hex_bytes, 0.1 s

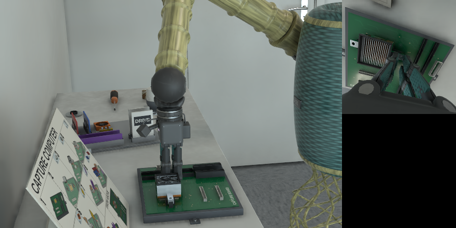R -18 569 1257, 0 100 0, -12 0 99, 14. Camera 626, -1 31 95, 100 3 0

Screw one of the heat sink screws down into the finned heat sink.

8068047FF8018037ECCCB
